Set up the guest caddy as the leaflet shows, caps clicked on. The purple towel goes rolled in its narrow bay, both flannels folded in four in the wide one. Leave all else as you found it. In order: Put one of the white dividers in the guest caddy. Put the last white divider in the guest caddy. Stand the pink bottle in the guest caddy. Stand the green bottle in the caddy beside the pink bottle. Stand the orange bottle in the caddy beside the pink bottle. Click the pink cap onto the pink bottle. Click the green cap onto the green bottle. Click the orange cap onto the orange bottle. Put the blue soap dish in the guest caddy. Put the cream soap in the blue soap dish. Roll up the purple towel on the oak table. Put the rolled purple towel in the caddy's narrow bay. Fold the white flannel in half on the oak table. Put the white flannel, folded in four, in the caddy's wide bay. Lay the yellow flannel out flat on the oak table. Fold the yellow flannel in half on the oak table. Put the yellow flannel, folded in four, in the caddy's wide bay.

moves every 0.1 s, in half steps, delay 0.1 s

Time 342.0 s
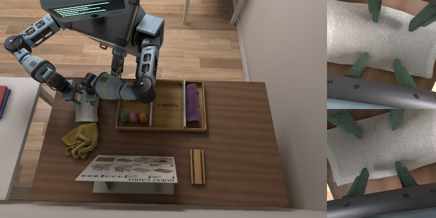C567 R376781386522597500498500400059e306725436 L396782387478598501503500600056e480711363

R500516500 L500516500
R500514500 L500514500
R500510500500500500497 L500510500
R500506500500500500496 L501508499
R500506500500500500509
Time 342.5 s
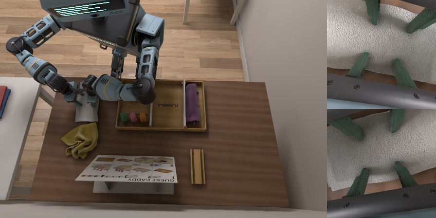C567 R377786386523597499498500400056e306727436 L396786387477597501503500600056e480713363

hold
hold
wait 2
R499504501500500500491 L500506500500500500493
hold
hold
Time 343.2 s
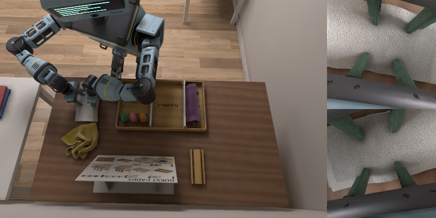C567 R377786386523597499498499400049e306727436 L396786387477597501503500600050e480713363

hold
R499504499503500500493 L501506499499500499493
hold
R500504500500500500500
hold
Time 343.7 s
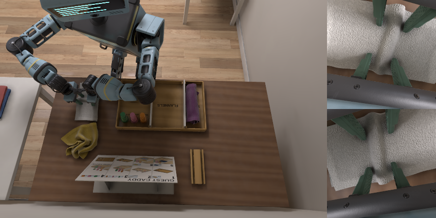C567 R377786386523597500498500400042e306728436 L396786387477597500503501600043e479713363

R500504500500502500493 L501506499501500499492
hold
L501506499500500500500
hold
R499504499500500500493 L500506500500500500493
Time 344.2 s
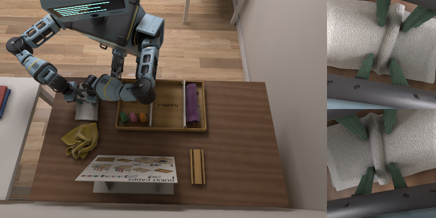C567 R377786386523597499497500400036e306728436 L396786387477597501503500600036e480713363

hold
hold
hold
R500504500500500500492 L501506499500500500492
hold
hold
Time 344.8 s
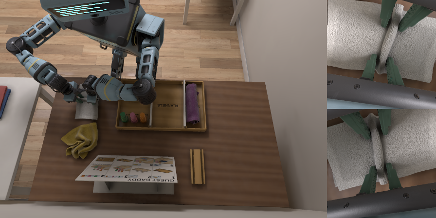C567 R377786386523597499497499400022e306728436 L396786387477597500503500600023e480714363

hold
R500504500501500501492 L500506500500500497492
hold
hold
L501506499500500500492
R499504501501500499492 L501506499500500500492
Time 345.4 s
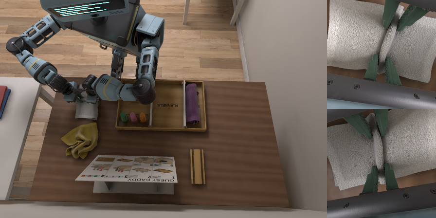C567 R377786386522598499497500400016e306727436 L396786387478597500503500600013e479713363

R500504500501500499492 L501506499500500500494
R499506499500500500494 L501506499500500500494
R500506500500500500494 L501506499501500499494
R499504501500500500495 L501506499501500499494
L501506499500500500495
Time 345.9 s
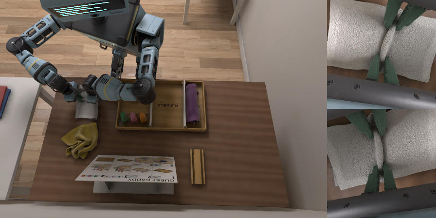C567 R377786386523597499497500400011e306728436 L396786387477597500503500600011e479713363

hold
hold
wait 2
R499500499 L501500499
R499492499 L500492500
R500476500 L500478500
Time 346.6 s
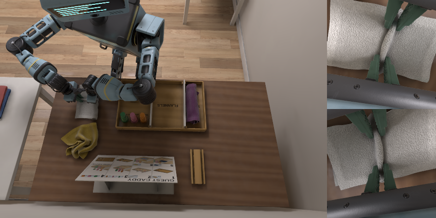C567 R377785386523597499497500400011e306727436 L396786387477597500503500600011e480713363

R499464501e500476497 L501466501
R499458501e499472499 L501458501
R500456500e499474499 L500456500
R499452499 L501450499
R497448497501502501500 L501446499e506468502
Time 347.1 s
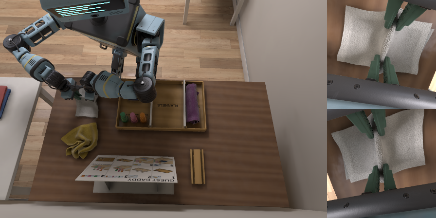C567 R377776386523597499497499400010e306722436 L396777387477597500503501600010e481708364

R498438496e503480497 L501438496501502499500e506462505
R500434494500502500500e504468496 L500434494501504499500e506464505
R500432494500504500500e505458497 L501432493e506466508
R499428492500506500500e505460497 L501428490500504500500
R498434485501508501500e512462492 L499432480500508500500
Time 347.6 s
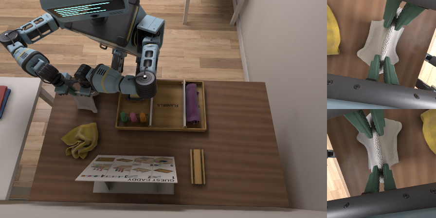C567 R377756385523597498495500400010e307711435 L396758385477597501505500600010e483697366

R496440475501512501500 L497440470500512500500
R492446464499516501500 L493446454500516500500
R492458458500520500500 L492458445501520499500
R493456454500522500500 L492458442500522500500
R493458454499522501500 L494458441500522500500
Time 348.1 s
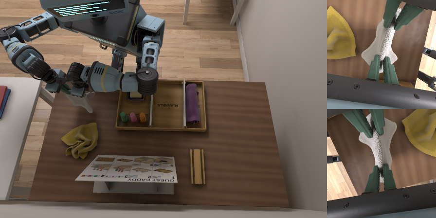C567 R376742377523597496483500402010e310705433 L394743375478597504517500598010e484695366

R492460455499522501500 L494460441500520500500
R492464458499520501500 L494464447500520500500
R491472468499516501500 L495474458499516499500
R493484481499510501500 L497484473499508499500
R495494490 L501492487
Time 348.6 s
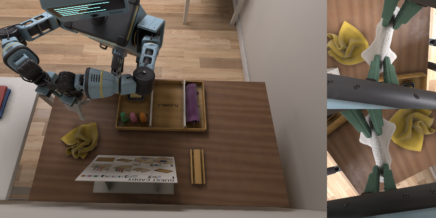C567 R374732366522597492464500407010e317699429 L392733360479597509536500593010e479694367

R497498497501502501500
L503500497
hold
hold
hold
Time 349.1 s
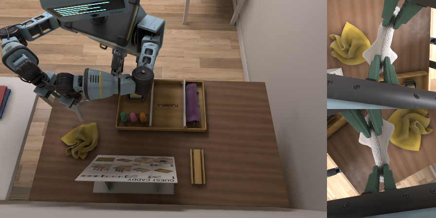C567 R374731365522597492463500407010e318699428 L392732359479597509537500593010e478694367

hold
hold
hold
hold
hold
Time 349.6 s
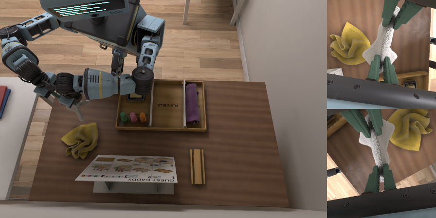C567 R374731365521597492463500407010e318699428 L392732359479597509537500593010e478694367

hold
hold
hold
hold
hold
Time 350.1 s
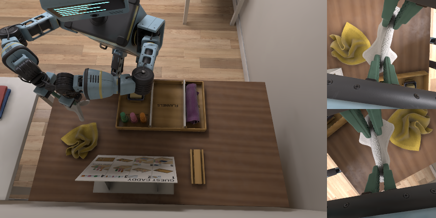C567 R374731365521597492463500407010e318699428 L392732359479597509537500593010e478694367

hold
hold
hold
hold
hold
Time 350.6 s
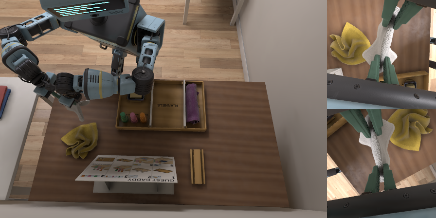C567 R374731365521597492463500407010e318699428 L392732359479597509537500593010e478694367

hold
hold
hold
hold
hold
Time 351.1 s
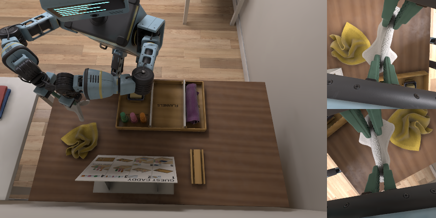C567 R374731365521597492463500407010e318699428 L392732359479597509537500593010e478694367

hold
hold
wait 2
B500501501
B499504502
B498508505
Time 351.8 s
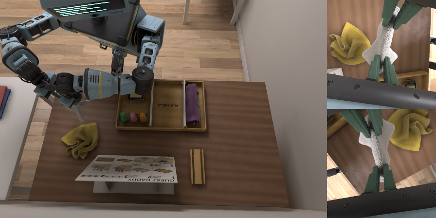C567 R375731365522597492463500407010e318699428 L393732359479597509536500593010e479694367

B496512507
B495515510
B495519512
B494522514
B492525516
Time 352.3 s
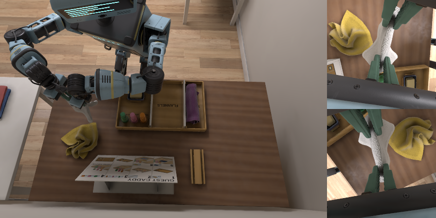C567 R389731362522597493467500406010e330699422 L407732357478597508533500595010e494694368

B491528518
B491531520
B490533521
B490534522
L503500500499500499500 B489535523
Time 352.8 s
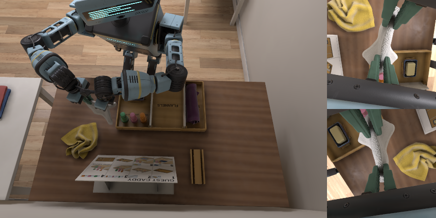C567 R417731358522597495475500403010e354699414 L436732354478597506525500597010e521694372

B489536524
B489538524
B489538524
B489537523
B489536523
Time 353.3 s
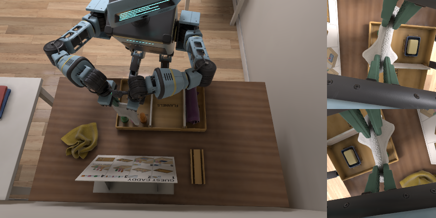C567 R451731355523597497484500401010e382699405 L470732354477597504517500599010e552694379

B489535523
B489534522
B490532520
B491529519
L501502499 B492526517
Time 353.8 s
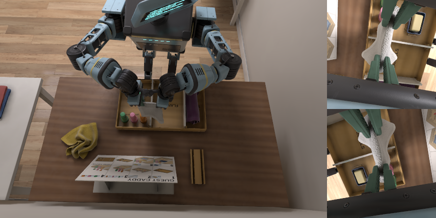C567 R478731357523597498491500400010e404699401 L497732356477597502509500600010e575694387

B493524515
B494520513
B495517511
B496514509
R493502499 B497510507
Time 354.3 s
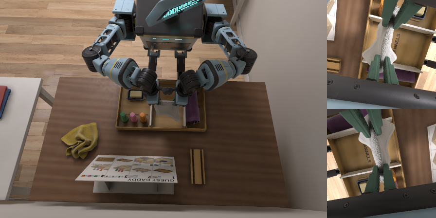C567 R497731358523597499496500400010e421699399 L516732359477597501504500600010e594694394

B499506504
hold
hold
hold
hold
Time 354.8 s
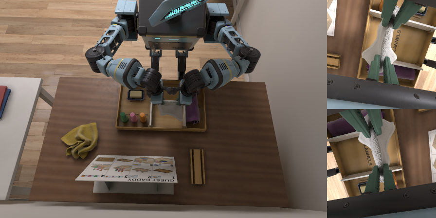C567 R500731358523597500497500400010e426699398 L519732359477597501503500600010e598694396

hold
hold
hold
R500500500500500500500 L500500500500500500500
hold
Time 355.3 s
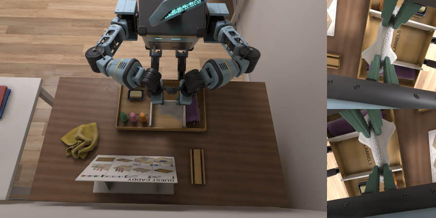C567 R500731358523597500497500400010e426699398 L519732359477597501503500600010e598694396

hold
hold
hold
hold
hold
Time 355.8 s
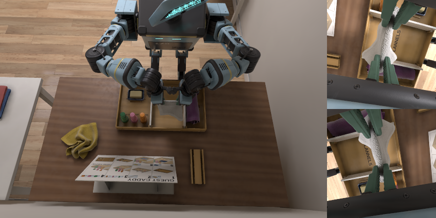C567 R501731358523597500497500400010e426699398 L519732359477597501503500600010e598694396

hold
hold
hold
hold
hold
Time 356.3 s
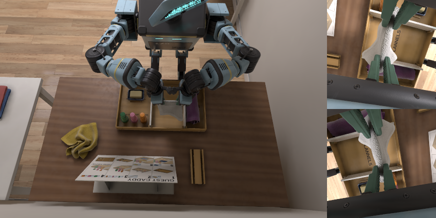C567 R501731358523597500497500400010e426699398 L519732359477597501503500600010e598694396

hold
hold
hold
hold
hold
hold
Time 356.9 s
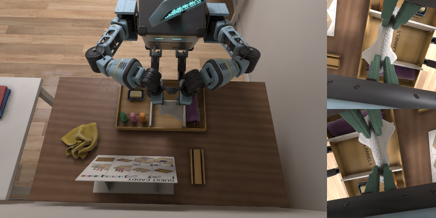C567 R501731358523597500497500400010e426699398 L519732359477597501503500600010e598694396

hold
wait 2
R498504493497500500500 L499502492497500500500
R497508482494500500500 L497508482494500500500
R495514466492500501500 L497514468492500501500
R493518454487500502500 L496518454487500499500
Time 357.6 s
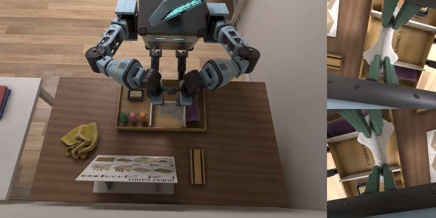C567 R500732356523597497497498400010e426700398 L519733357477597498503503600010e597695395

R493522448486500501500 L495522448486498498500
R492522445483500501500 L495524445484498500500
R491524444483500501500 L494524444483500501500e488510495
R492526445483500501500 L495526445482500500500e490508496
R496532451482500500500 L498532451482498500500e491510495
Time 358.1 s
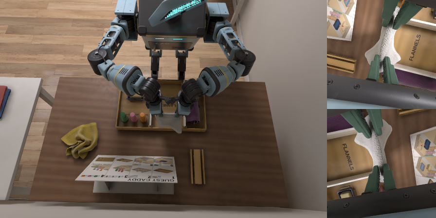C567 R498738341522596484497484401010e428703397 L517739342477596484503517599010e592698393

R496538456482500500500 L499540456483500501500
R496542462483500501500e496516499 L500544460483500501500
R497546468483500501500 L501546466482498500500
R497550476480500501500 L503550476482498500500
R498548490482500500500 L502548489482500500500
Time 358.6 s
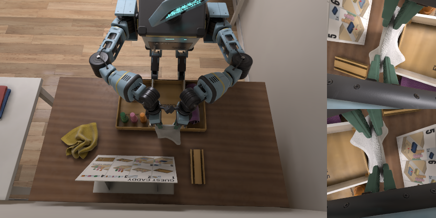C567 R498750330522592468497468405010e426709396 L516751331476592469502532595010e593704392

R500538516486500501500 L504540514484500500500
R500528540489500501500 L504526538487500499500
R500520554490500499500 L504520549490500499500
R499518555492500501500 L503520554492500501500e527496508
R499520552493500502500 L503520551493500499500e525496508
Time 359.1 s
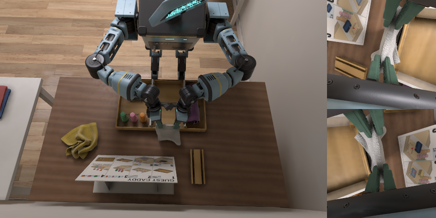C567 R498759338522588457498456410010e418713399 L516759339476587458503544590010e601706394

R499524552494500500500 L504522549493500499500e519502506
R500526551494500500500 L504528549493498499500e519504506
R499530550494502500500 L503532548493498499500
R500532548494502500500 L503532545494500500500
R500536548494500500500 L504536546496500499500
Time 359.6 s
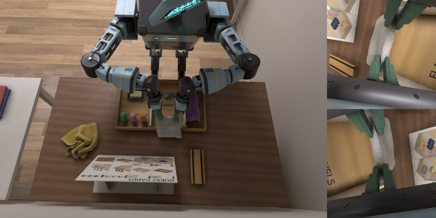C567 R498764350521585452498451413010e414715401 L516765351476585452502550587010e604707395

R500534545494500500500 L504534544496500499500
R499534547e492512503 L503536545496500499500
R499534547499500501500 L503536545
R500534545 L504536544499498499500
R500532545500500500500 L504534544e501514499
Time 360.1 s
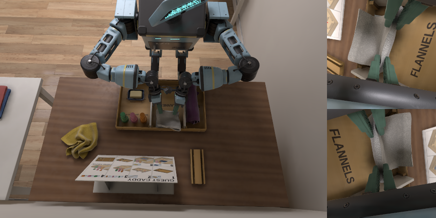C567 R499775364521583448498447415010e411721402 L517776365476583449503553585010e606714395

R500532543 L503534542e494514498
R499524531 L503526532
R500516521 L503518521
R498508511 L504508511500500500500
hold
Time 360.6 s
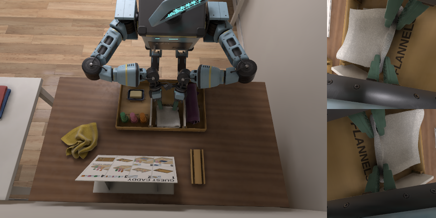C567 R499781372521582447498447415010e411725402 L517782373476582449502553585010e605717395

hold
hold
R499500507 L503502505
R499500510 L503502508
R498500511 L504502511
R498502511 L504502511
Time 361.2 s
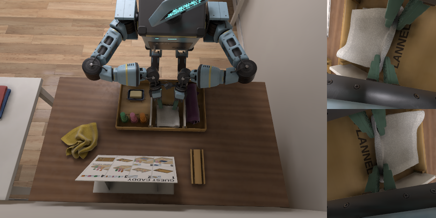C567 R499781373521582447498447416010e411725402 L517782374475582449502554584010e605717395

hold
hold
hold
R499498504501500501512 L503500503501500499512
R499494504501500501522 L502496504501500499522
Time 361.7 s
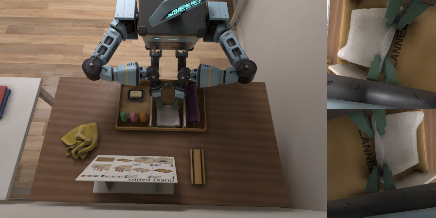C567 R499781374521582447498447415014e411725402 L517782375476582449502553585019e605718395

R499492504 L502494504
R500494503 L500494503
R501496501
hold
R500500500
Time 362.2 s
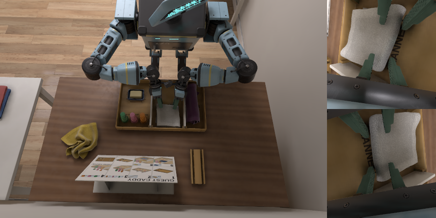C567 R499780375521583448498447415032e411725402 L518781375476583449502553585032e605717395

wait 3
R499500501 L499500501
hold
L499498501
hold
L500500500
hold
R499498501500500500504 L500498503500500500504
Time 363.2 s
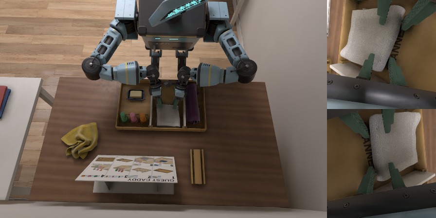C567 R499780375521583448498447415032e411724402 L517781376476583449502553585032e605717395

R499494504 L500492506
R499484510503500500500 L501484508503500500500
R501474517506500500500 L501474514506500500500
R501466520508500499500 L501466520508500499500
R500464518510502501500 L500464521508500499500
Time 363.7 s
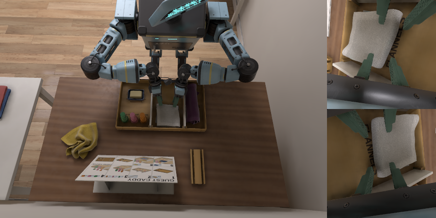C567 R499775378521584450498450414036e410723402 L517776378476584451503551586036e605715395

R494460516513502503508 L505458515513498498508e506464505
R488450511520502504500 L513448509521496494500e506452508
R482442505526502507500e496450504 L519440503526496491500
R478442504527504508500 L521440500529498491500
R477438501527504508500 L521438497529498491500
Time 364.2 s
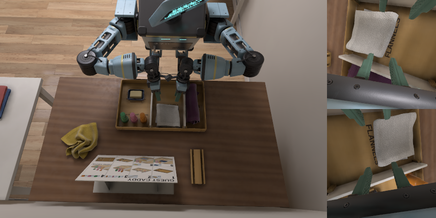C567 R495762381517592466498466406044e409713403 L521763381482592466503535594041e607704397

R479442503527502508500 L521442500528498490500
R483452501523502507500 L517452499522498493500
R489468501516502506500 L511466499515498495500
R494482500 L507482501508498497500
R497492500503500503500 L503494500504500498500
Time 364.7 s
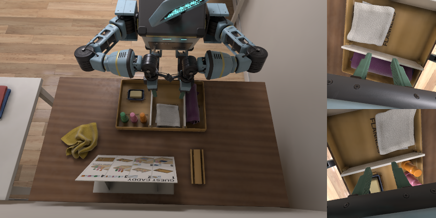C567 R491749382510598485497485401044e410704404 L525750381489598486502515599044e608697399

hold
hold
L500500500
R499502499500502500496 L500500497499502499484
R497502497 L497500492499506499500
R494502498503504500500 L493502483498512496500
